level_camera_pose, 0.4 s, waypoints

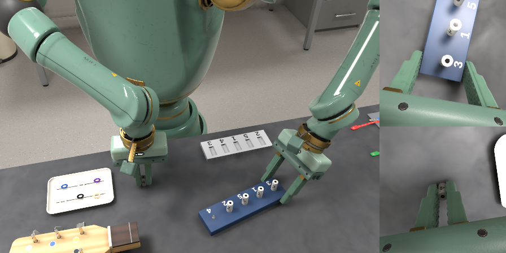R -103 643 513, 0 100 -1, -99 -1 -12, 11. L 190 644 489, -43 87 -25, -50 0 87, 54. Camera 663, 0 69 73, 100 0 0
R474661378500600499401499488011 L547661372457587475450500587054

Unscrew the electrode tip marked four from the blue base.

R474661379500600499401500487032 L547661372457587475449499586068
